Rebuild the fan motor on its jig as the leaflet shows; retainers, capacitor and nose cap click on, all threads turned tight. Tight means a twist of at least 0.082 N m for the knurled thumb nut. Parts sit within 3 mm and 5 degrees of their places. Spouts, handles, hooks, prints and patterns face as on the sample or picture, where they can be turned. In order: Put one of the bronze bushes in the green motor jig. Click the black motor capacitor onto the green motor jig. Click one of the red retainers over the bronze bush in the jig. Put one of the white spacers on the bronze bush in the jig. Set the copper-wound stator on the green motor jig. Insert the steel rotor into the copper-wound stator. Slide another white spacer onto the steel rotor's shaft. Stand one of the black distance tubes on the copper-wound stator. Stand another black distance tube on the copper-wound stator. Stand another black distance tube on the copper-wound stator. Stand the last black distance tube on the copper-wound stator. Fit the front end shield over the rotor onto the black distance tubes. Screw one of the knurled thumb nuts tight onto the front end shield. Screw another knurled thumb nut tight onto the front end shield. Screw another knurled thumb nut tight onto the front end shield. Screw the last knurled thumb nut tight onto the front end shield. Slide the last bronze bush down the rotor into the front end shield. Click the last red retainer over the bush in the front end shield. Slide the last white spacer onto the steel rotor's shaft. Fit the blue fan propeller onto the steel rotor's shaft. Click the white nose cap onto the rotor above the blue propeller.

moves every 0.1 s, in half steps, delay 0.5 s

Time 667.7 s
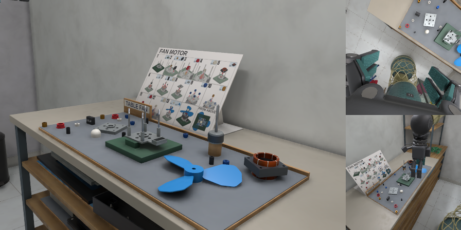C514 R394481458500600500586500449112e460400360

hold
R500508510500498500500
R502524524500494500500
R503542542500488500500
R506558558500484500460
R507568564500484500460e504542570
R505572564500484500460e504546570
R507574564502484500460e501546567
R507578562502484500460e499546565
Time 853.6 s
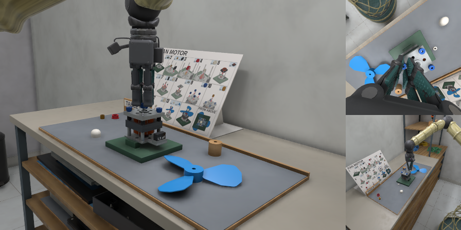C514 R484538445500600500508500600010e528451337

R498524502
R498526502
R498518500
hold
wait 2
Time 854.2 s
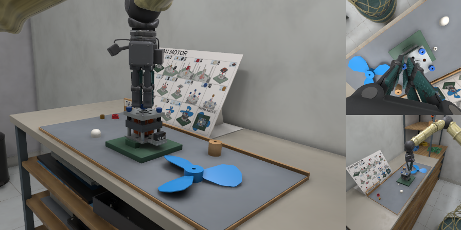C514 R484539445500600499508500600010e528451337

R500502500500500500508
hold
hold
hold
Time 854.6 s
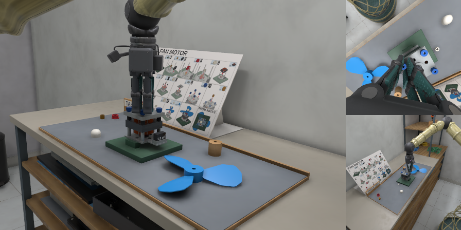C514 R484542445500600499508501600010e529452338

R496500503
R493500507
R481502507
R463500506e493498519
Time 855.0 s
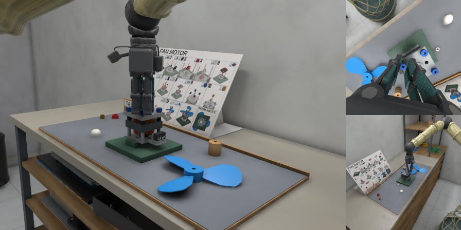C514 R484543445500600499508501600018e529452339

R460500505e495498515
R477500496
R505500491
R531500491
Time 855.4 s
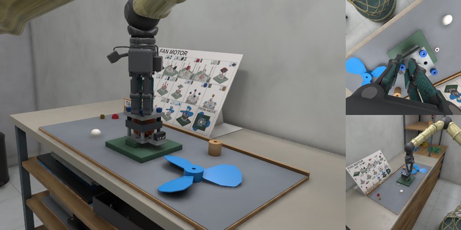C514 R483543446500600499508501600019e528452339

R536500498
R521500506
R494498511
R467498510
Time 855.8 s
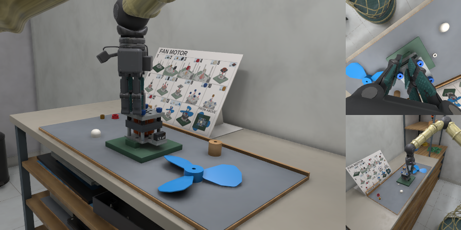C514 R477543445501600499508501600018e527451342

R462498505
R477498496e500500500
R503498491
R531500491
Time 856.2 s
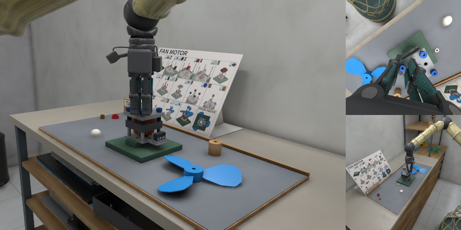C514 R483543446500600499508501600018e529452339

R534500498
R519500507
R494500511
R467500510
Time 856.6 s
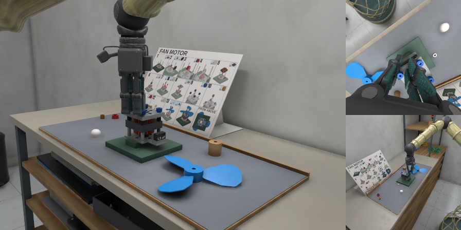C514 R477543445500600499508501600018e527451342

R462500505
R475500496e500500502
R503498491
R531500491
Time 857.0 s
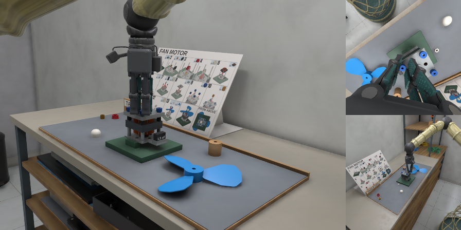C514 R482543446500600499508501600019e528452340

R536500498
R519500507
R494500511
R467500510
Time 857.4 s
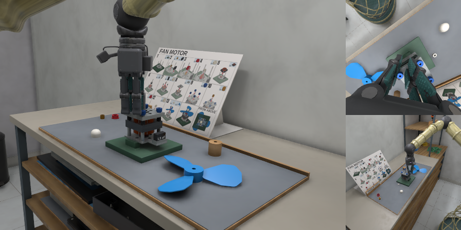C514 R478543445500600499508501600018e528451341

R462500505
R475498496e500502502
R503498491e508508486
R531500491e512510476
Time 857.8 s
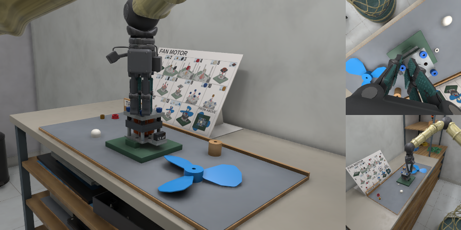C514 R483543446500600499508501600018e529452339

R534500498
R519500507
R494500511
R467500508
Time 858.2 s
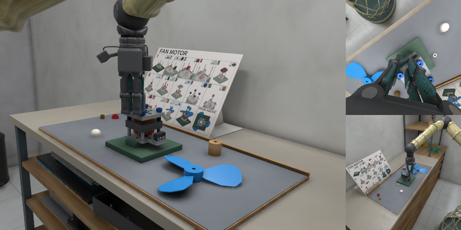C514 R477543446501600499508501600018e527451342

R462500505
R477500496
R505498491
R531498491e514514477
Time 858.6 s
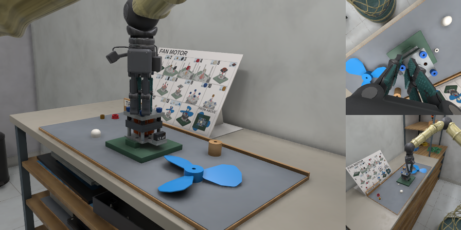C514 R483543446500600499508501600019e529452339

R534500496
R519500505
R494500511
R467500510
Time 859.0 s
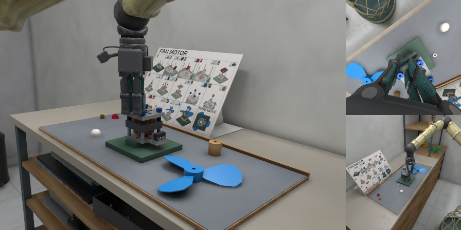C514 R477543445500600499508501600018e527450342

R462500505
R477500496
R502498489
R531498491
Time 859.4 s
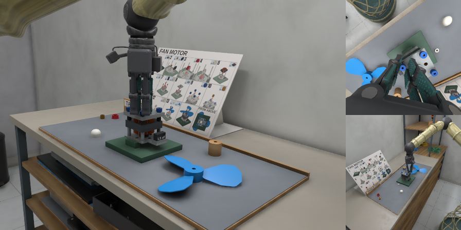C514 R483543446500600500508500600018e529453339

R536500498
R519500505e506510497
R492498512
R467500510
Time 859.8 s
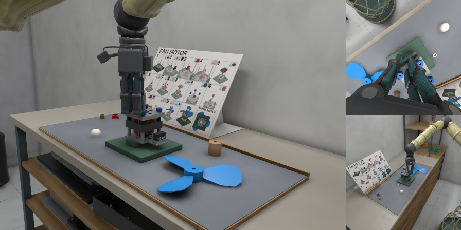C514 R477543445501600499508501600018e527451342

R462500505
R475498496
R503498491
R531500491
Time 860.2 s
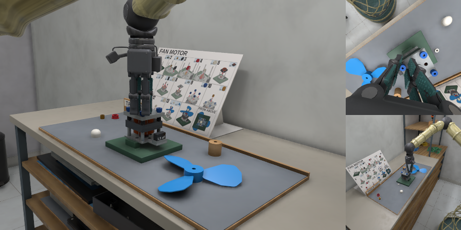C514 R483543446500600500508500600018e529452339

R536502498
R521502506e508512497
R494500511
R467498510
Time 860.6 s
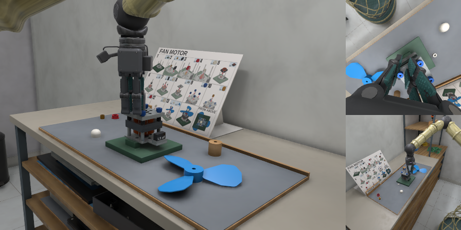C514 R477543446501600499508501600018e527450342

R458498505
R465498498
R497500492
R531500491
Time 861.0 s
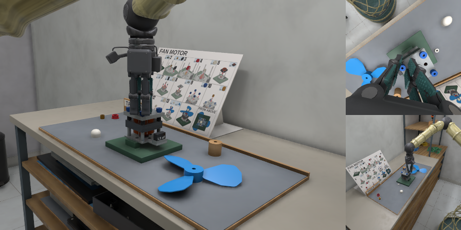C514 R483543446500600499508501600019e529452339

R540500495
R524500500
R509500505e506508499
R503498504
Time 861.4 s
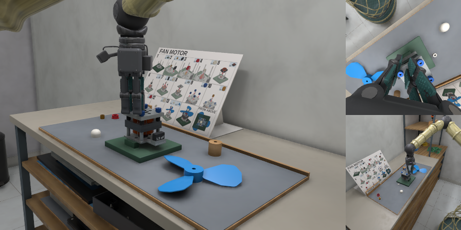C514 R478543445501600499508501600018e527451341

hold
hold
hold
R498500500500500500490
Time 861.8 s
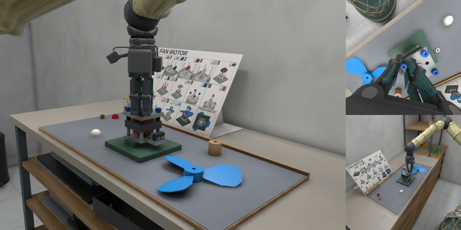C514 R483543445500600500507500600018e528452339

hold
hold
hold
R500500502500520500500
R500500502500554500500
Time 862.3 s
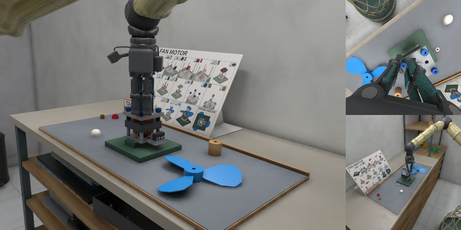C514 R484543445500600500508500600018e529453339

R500500502500578500500e486476502
R502500502500586498500
R502500502500588498500e482472503
R502500502500588498500
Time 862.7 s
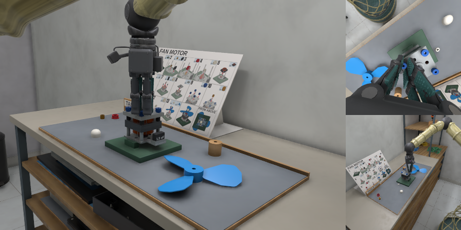C514 R484543445500600499508501600012e529453339

R502498502500570498500
R502498502500534498500
hold
hold
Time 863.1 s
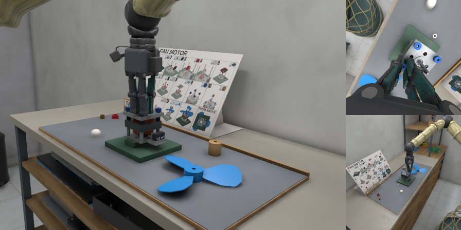C514 R483543445499600499555501584010e526448339

R502498502502530500500e498494498
R502498502502552500500
R502498502500538498500
R502498502500516498500
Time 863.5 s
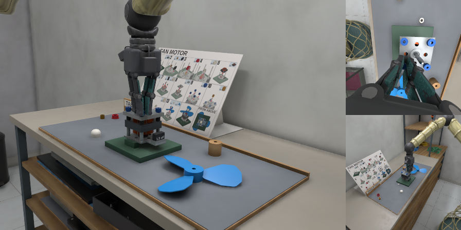C514 R483543445500600499586501551010e523443340

hold
hold
R502498502500502500508
hold
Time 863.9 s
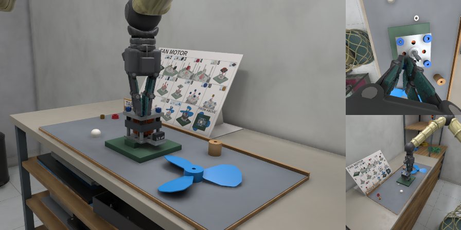C514 R483543445499600500595501531010e521441340

hold
hold
R498500500
hold
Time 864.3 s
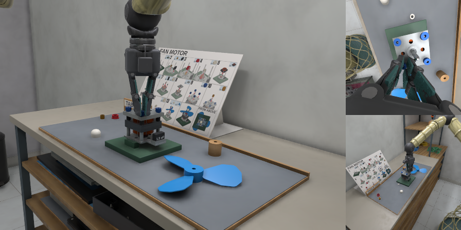C514 R483543445500600499596501528010e521440340

hold
hold
R498500500500488500500
R500500500500476500500e508512497
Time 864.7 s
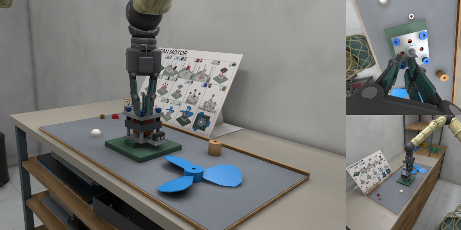C514 R484543445499600499596501527018e521440340

R500500500500482500500
hold
hold
hold
hold
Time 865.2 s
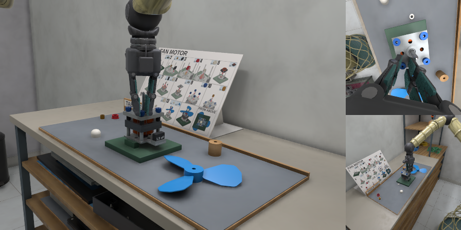C514 R484543445500600499595501531018e521441340

R500482500
R498460500
R495434505e492480487
R490418514e487476494
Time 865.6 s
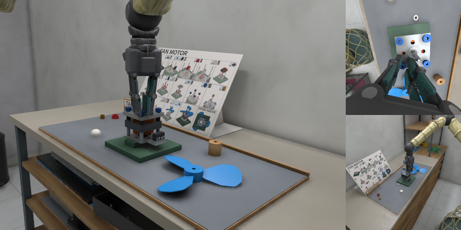C514 R484543445500600499592501538018e522442340

R481420534e476472514
R470438552500502500500e468474540
R458466572500506498500e463482567
R452488585500506498500
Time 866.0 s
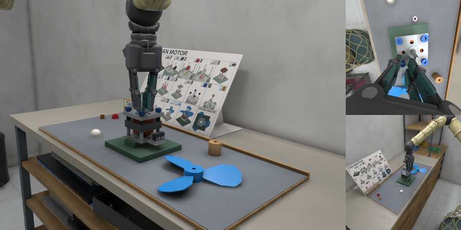C514 R484539445499600499592501538018e521440339

R451510592500506500500
R449522592500504500504
R449534590502504500500e460518596
R450540588502506500500e461526592
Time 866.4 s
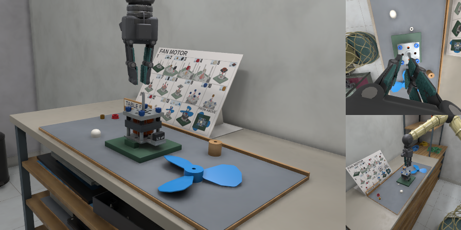C514 R480523452500600500593501537018e517435341

R454546585502506502500e459528588
R454548585502506500500e456532587
R454550583502504500500
R454554583502504500500
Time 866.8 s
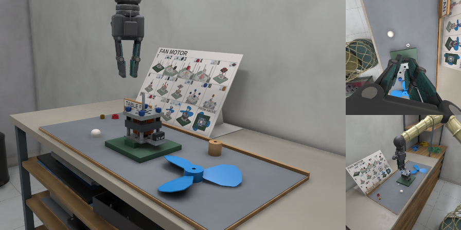C514 R469524471500600499594500534022e506433362

R455556581502506500500
R457558581502506500500e453552577
R457562579502504500500e454558575
R458564576502504500500e450558572
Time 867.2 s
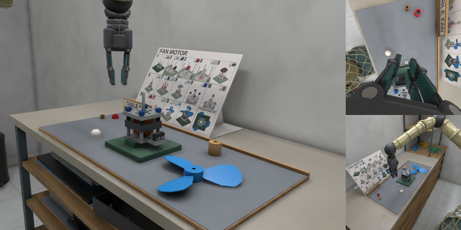C514 R459533490500600499596500529022e497440382

R462560572502504500500e450558565
R465556565502504500500e451556557
R476546549e464544541
R485534529e480530524
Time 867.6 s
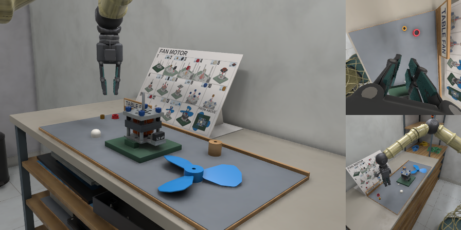C514 R449545508500600498597500526022e486449400

R494518513
R499506504502502500500
hold
hold
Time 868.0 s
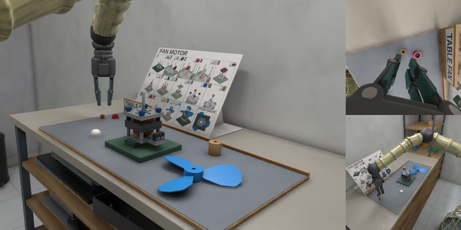C514 R440557523500600498597501523022e475462415

hold
hold
hold
R500512498
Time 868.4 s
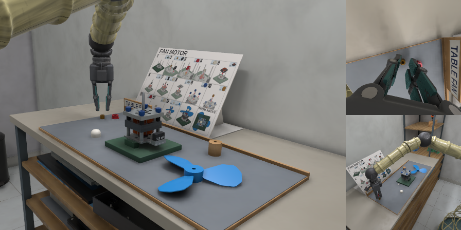C514 R438562527500600499598501522022e472466418

R497526496
R498532498
R498528500
R500520500
R500510498
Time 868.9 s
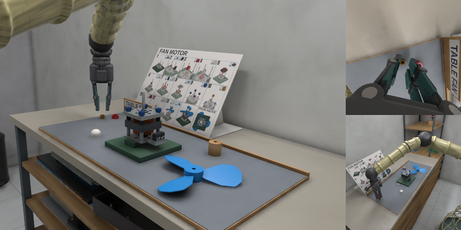C514 R438562527500600499598500522022e472466418

R500502500
hold
R500500500502500500486
hold
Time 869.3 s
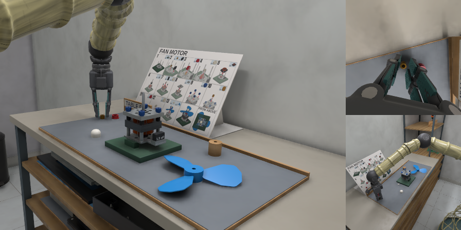C514 R437569527500600499598500522022e472469419

hold
hold
hold
hold
R501474496
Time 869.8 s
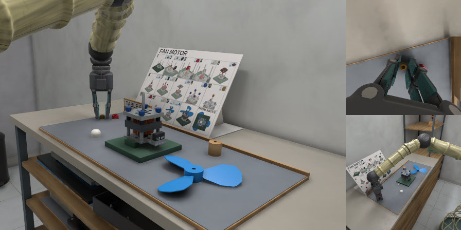C514 R438570527500600500598500522016e472469419

R505446491e508474486
R514420477e521456470
R525412459e533442456
R535414443
R541424432
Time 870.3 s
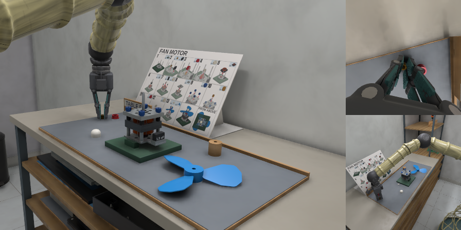C514 R438569527500600500598500522011e472468419

R548436425
R553444418e558450423
R554452413e559458419
R556456411e556460415
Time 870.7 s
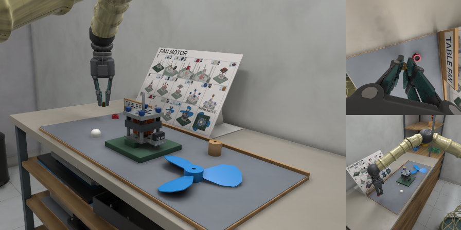C514 R442552520500600501598500522011e479455409

R556462411e554464413
R557466409e552470412
R559472409e551476410
R559474407e549480408
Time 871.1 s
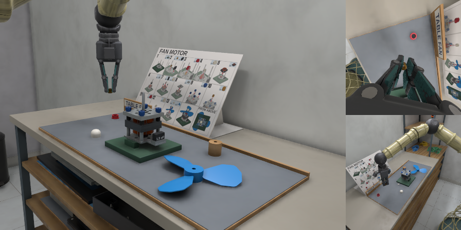C514 R451540506500600501598500522011e487446397

R559478407e547486407
R559482407e545492407
R552488416e538496416
R545494429e532500429
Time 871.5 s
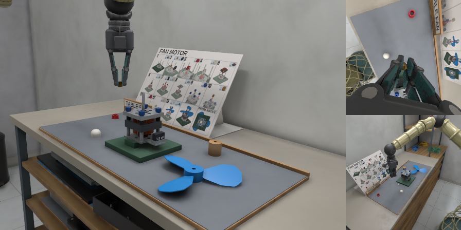C514 R463532487500600501598500522011e499437377

R530504452e522504453
R518510475e512506478
R507508491
hold
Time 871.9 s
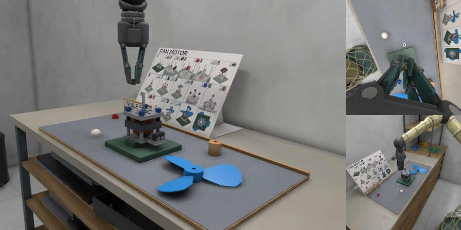C514 R476527467500600501598500522011e510434356

hold
hold
R500500500
hold
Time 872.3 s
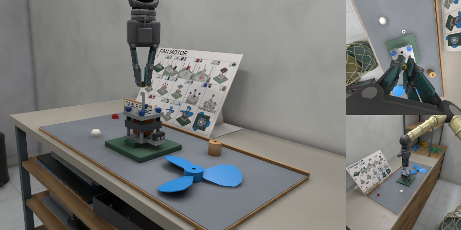C514 R483527456500600501598500522011e516435344

hold
R500516500
R500534500
R500548502
R500554500e509520519
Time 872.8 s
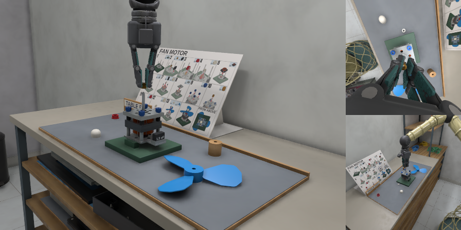C514 R483527455500600500598500522011e516435344

R500550500e509520517
R500540500e506516513
R500526500500498500500
R500516498
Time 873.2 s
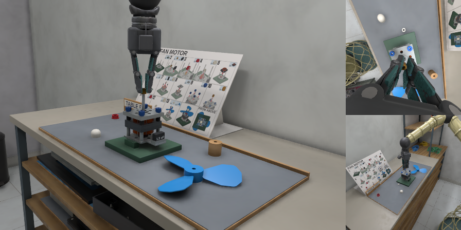C514 R483534455500600500598500522011e516436346

hold
hold
R498500500500500498508
hold
